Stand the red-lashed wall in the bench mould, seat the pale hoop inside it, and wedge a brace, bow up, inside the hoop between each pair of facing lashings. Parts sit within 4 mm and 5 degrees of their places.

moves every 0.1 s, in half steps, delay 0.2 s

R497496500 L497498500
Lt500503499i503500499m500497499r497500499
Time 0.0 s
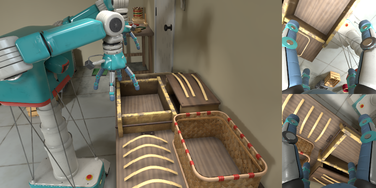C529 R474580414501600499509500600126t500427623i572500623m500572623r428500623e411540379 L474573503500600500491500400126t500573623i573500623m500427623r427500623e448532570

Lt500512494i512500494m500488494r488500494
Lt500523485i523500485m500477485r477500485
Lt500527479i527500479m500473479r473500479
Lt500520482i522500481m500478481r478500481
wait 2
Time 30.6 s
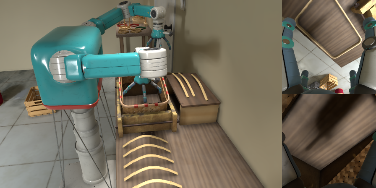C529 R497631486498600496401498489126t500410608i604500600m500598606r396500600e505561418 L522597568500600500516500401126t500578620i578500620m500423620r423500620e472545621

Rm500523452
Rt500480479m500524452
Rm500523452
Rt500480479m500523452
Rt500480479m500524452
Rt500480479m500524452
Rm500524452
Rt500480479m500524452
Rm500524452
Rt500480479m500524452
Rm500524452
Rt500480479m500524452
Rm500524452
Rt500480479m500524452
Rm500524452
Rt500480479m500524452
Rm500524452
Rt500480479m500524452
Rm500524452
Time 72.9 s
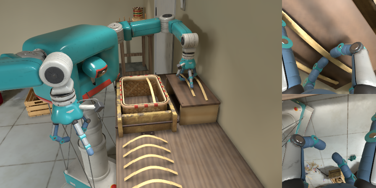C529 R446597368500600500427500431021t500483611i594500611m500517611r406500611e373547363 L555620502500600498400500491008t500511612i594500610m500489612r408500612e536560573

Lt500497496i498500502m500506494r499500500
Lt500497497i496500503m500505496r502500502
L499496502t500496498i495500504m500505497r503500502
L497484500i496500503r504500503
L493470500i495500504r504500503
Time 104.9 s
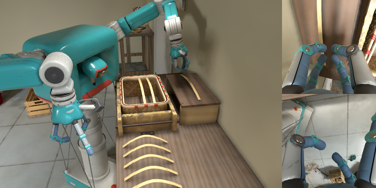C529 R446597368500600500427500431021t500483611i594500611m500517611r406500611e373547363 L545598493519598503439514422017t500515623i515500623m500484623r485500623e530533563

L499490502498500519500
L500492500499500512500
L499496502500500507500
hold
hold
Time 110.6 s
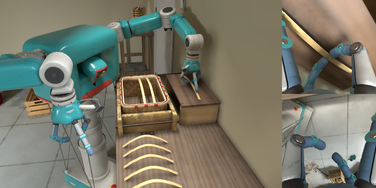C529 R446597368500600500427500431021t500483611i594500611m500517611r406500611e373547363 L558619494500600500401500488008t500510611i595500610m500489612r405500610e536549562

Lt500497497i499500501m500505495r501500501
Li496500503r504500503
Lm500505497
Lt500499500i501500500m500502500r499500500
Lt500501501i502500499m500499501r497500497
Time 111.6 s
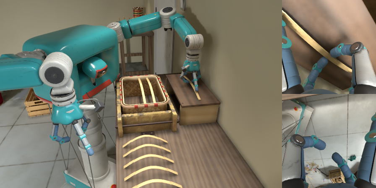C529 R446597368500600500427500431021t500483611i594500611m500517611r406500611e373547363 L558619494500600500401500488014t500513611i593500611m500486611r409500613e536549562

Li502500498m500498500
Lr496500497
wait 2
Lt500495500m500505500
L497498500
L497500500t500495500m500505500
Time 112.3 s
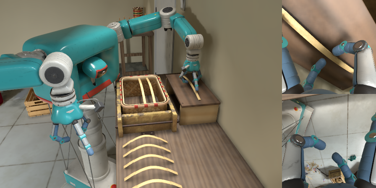C529 R446597368500600500427500431021t500483611i594500611m500517611r406500611e373547363 L558619494500600500401500488021t500517611i596500609m500483611r405500610e536549562

Lt500495500m500506500
Lt500495500m500506500
L499498502t500500499m500501499
Lt500498497i499500501m500504496r500500499
Lt500497496i496500504m500506494r503500502
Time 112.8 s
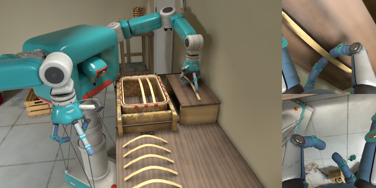C529 R446597368500600500427500431021t500483611i594500611m500517611r406500611e373547363 L558619494500600500401500488008t500510612i596500609m500489613r405500610e536549562

Li495500504m500505496r504500504
L499494502t500497498i495500504m500505497r504500503
L497482500i495500504
L491470498i495500504m500504498r503500502
L470462497i494500504m500504498r504500503
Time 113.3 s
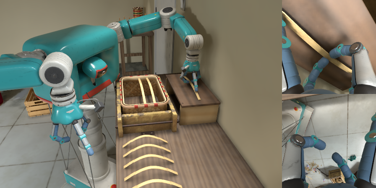C529 R446597368500600500427500431021t500483611i594500611m500517611r406500611e373547363 L558619494500600500401500488006t500510610i591500613m500490610r411500615e536549562

L444458495
L420462493503500500500
L404470491t500498500i495500503m500505497r501500501
L398478489502502501500
L396482489e492476487
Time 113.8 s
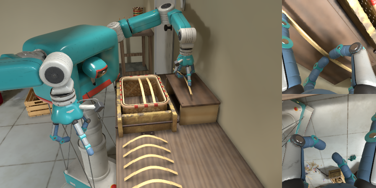C529 R446597368500600500427500431021t500483611i594500611m500517611r406500611e373547363 L544610493500600501401501488006t500509610i587500616m500490611r413500616e534543563

L394486491502500501500t500498499i496500502m500503498e492476477
L400490490t500499502i514500490m500500503r490500492e493478470
L438494493t500497502m500502503
L478496499t500497501
Lt500499499i504500496m500501499
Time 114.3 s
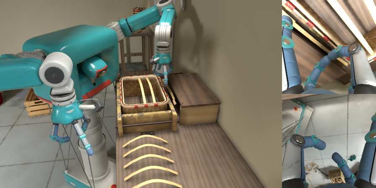C529 R446597368500600500427500431021t500483611i594500611m500517611r406500611e374547363 L517607490500600503401501489000t500507611i588500615m500495610r409500614e532537557

L499498502500500500500t500497498i499500500m500504497r501500500
Li497500502r503500502
Li496500504m500504498r504500503
Li497500502r504500503
Li496500503
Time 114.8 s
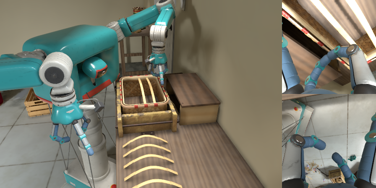C529 R446597368500600500427500431021t500483611i594500611m500517611r406500611e373547363 L516607490500600502401501488000t500505611i593500610m500495611r407500611e532537557

Lt500501501i495500503m500500501r504500503
Lt500516511i496500503m500487509r507500505
Lt500538516i491500505m500460517r512500508
Lt500553511i490500505m500445513r515500508
Lt500549501m500447503r512500506
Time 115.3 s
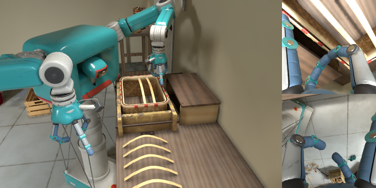C529 R446597368500600500427500431021t500483611i594500611m500517611r406500611e373547363 L516607490500600502401500488011t500514618i585500618m500489617r413500616e532537557

Lt500531496m500465495
Lt500516496m500481495
hold
Lt500502500i500500499m500497499r502500501
L499492504500496500500t500489500i492500498m500509499r510500500
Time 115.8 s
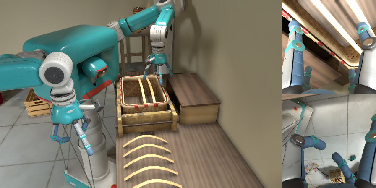C529 R446597368500600500427500431021t500483611i594500611m500517611r406500611e373547363 L516607490500600502401500488126t500571623i572500625m500430624r426500623e532537557

L500484510500492500500t500487500i490500498m500511500r513500500
L503476530498486499500m500511499r511500499
L506474552498480499500t500493499i496500497m500511499r511500499
L509474574500476500500t500494500i492500499m500511500r512500500
L510478593500472500500t500495500i490500499m500512500r513500500
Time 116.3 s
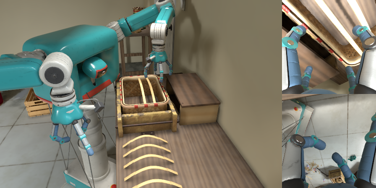C529 R446597368500600500427500431021t500483611i594500611m500517611r406500611e373547363 L517603494500600502402501480106t500560623i560500624m500440623r440500623e531535565

L511484601498472499500t500494500i489500500m500513500r513500500
L512490604500474500500t500493500i488500500m500512500r512500500e457504610
L512494604500474500500t500493500i488500500m500512500r512500500e448508609
L510498603500474500500t500492500i488500500m500512500r512500500
L512502604500474500500t500492500i488500500m500512500r512500500
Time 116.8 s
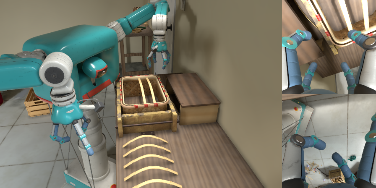C529 R446597368500600500427500431021t500483611i594500611m500517611r406500611e374547363 L520600520500600501410500456078t500550623i546500623m500458623r458500623e520536594

L512504604501474498500t500491500i488500500m500512500r512500500
L513506602501474498500t500488500i488500500m500512500r512500500
L511510601500474500500t500488500i488500500m500511500r510500500
L510516590500474500500t500488500i489500500m500505500r505500500
L509522574500474500500t500487500i494500500m500504500r504500500
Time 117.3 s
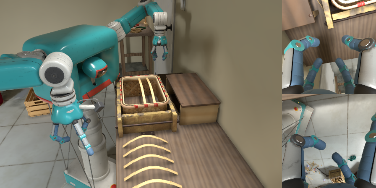C529 R446597368500600500427500431021t500483611i594500611m500517611r406500611e374547363 L524602551500600500425500434044t500533623i527500623m500476623r477500623e499544619

L507522550500480500500t500497499i497500499m500503499r503500499
L503518530500486500500t500496498i492500497m500509497r509500497
L500510513500492500500t500496500i499500500m500501500r501500500
Lt500496499i496500499m500503499r503500499
L500500500t500495499i495500498m500505498r504500498
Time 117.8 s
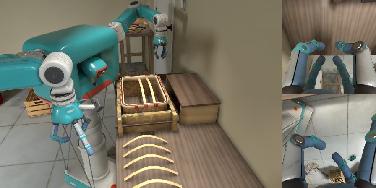C529 R446597368500600500427500431021t500483611i594500611m500517611r406500611e373547363 L525607563500600499437500422027t500524622i518500622m500483622r483500622e488547626

Lt500499501i502500501m500497501r497500501
Lt500499500i499500500m500501500r501500500
Lt500506502i506500503m500494503r494500503
Lt500530505i530500506m500470506r470500506
Lt500556499i558500500m500442500r442500500
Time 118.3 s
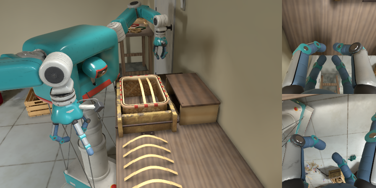C529 R446597368500600500427500431021t500483611i594500611m500517611r406500611e373547363 L525608563500600499437500422024t500520623i517500622m500483622r483500622e488547626

Lt500567483i577500478m500422478r422500478
Lt500556472i562500470m500438472r437500470
Lt500529481i535500477r465500477
Lt500513488i515500485m500485485r486500485
Lt500505494m500494493
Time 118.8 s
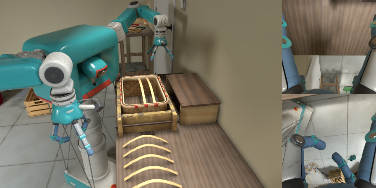C529 R446597368500600500427500431021t500483611i594500611m500517611r406500611e373547363 L525608563500600499437500422126t500600605i600500605m500401606r400500605e488547626

hold
L500498500500496500500
L502500501500490500500
L505504504500482500500
L509506504501476498500
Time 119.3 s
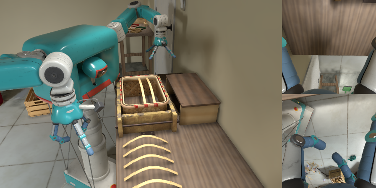C529 R446597368500600500427500431021t500483611i594500611m500517611r406500611e373547363 L525608563500600500440500420126t500604600i603500601m500397601r398500602e489546626

L510508503501470498500e506504499
L512510504500466500500e507506498
L514510505500464500500
L511510506500462500500
L511510506500462500500
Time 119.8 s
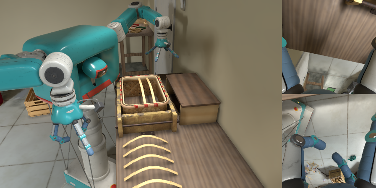C529 R446597368500600500427500431021t500483611i594500611m500517611r406500611e373547363 L529611564500600500466500406126t500604600i603500601m500396601r398500602e490547625

L512510504500464500500
L512512504500464500500
L512512507500464500500
L512510507500464500500
L511510506500462500500
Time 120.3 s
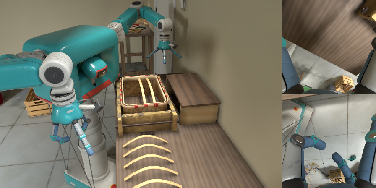C529 R446597368500600500427500431021t500483611i594500611m500517611r406500611e373547363 L532614566500600500500500400126t500604600i603500601m500396601r398500602e492546624

L512510504501462498500
L512510504501464498500
L511510506500464500500
L512510507500464500500
L514510505500464500500
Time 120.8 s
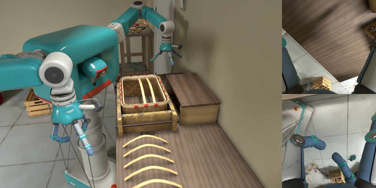C529 R446597368500600500427500431021t500483611i594500611m500517611r406500611e373547363 L536618567500600500535500406126t500604600i603500601m500396600r398500602e494546623

L512510504500462500500
L512512504500462500500
L511514506501464498500
L509522504501464498500
L506534502501464498500
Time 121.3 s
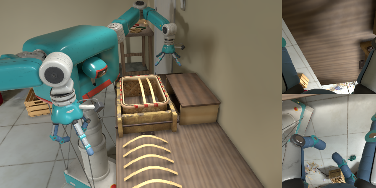C529 R446597368500600500427500431021t500483611i594500611m500517611r406500611e373547363 L539622568500600500566501425126t500604600i603500601m500396600r398500602e496546622

L504550501502464497500
L501564498502464497500
L498566499502464497500
L498562499504466498500
L500556497504474498500e536506475
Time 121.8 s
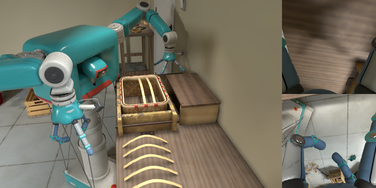C529 R446597368500600500427500431021t500483611i594500611m500517611r406500611e373547363 L541637568501600503588500452126t500604600i604500601m500396600r398500602e503548619

L499548494502484497500
L501538488501492498500
L498532489500496500500
L499520492
hold
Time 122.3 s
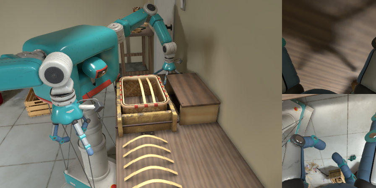C529 R446597368500600500427500431021t500483611i594500611m500517611r406500611e373547363 L541650566502600505594500465126t500604600i604500601m500396600r398500602e512551612

L500498500
hold
hold
hold
L497496488
L494496475
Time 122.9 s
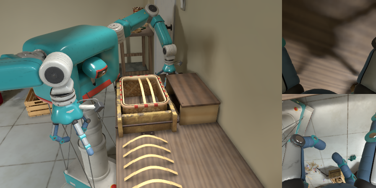C529 R446597368500600500427500431021t500483611i594500611m500517611r406500611e373547363 L541651566502600505594500465126t500604600i604500600m500396600r398500602e512551612

L492498467
L492498467
L492498467
L493496470
L493498472
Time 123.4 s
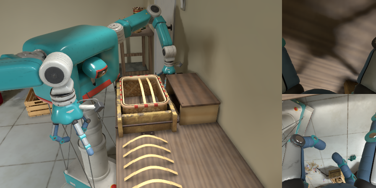C529 R446597368500600500427500431021t500483611i594500611m500517611r406500611e373547363 L539651556502600505594500465126t500604600i604500600m500396600r398500602e517552607

L492498477
L493500480
L493500480
L492500481
L494498485
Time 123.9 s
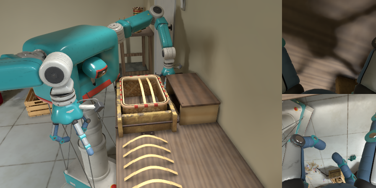C529 R446597368500600500427500431021t500483611i594500611m500517611r406500611e373547363 L538651551502600505594500465126t500604600i604500600m500396600r398500602e521553603

L497498490
hold
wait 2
L499498502
L497502500
L497504500
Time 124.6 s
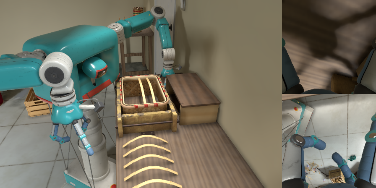C529 R446597368500600500427500431021t500483611i594500611m500517611r406500611e373547363 L537651548502600505594500465126t500604600i604500600m500396600r398500602e522553602

L499504502
L499504502
hold
L500502500
L500502500r497500496
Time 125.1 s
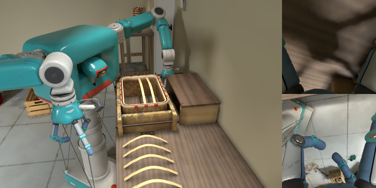C529 R446597368500600500427500431021t500483611i594500611m500517611r406500611e373547363 L537653548502600505594500465126t500604600i604500600m500396600r397500602e522554601

L497502500r497500496
L499498502r496500496
L499496502
L500496500r497500496
Lr496500495
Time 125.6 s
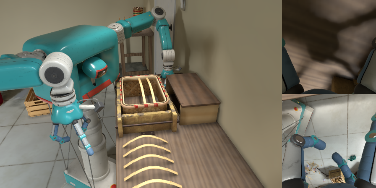C529 R446597368500600500427500431021t500483611i594500611m500517611r406500611e373547363 L537653548502600505594500465126t500604600i604500600m500396600r397500601e522554601

Lr498500498
Lr499500498
Lr498500497
L498500503
L497500508r498500498
L498500513r498500497
L497498518r498500497
L497498520r498500497
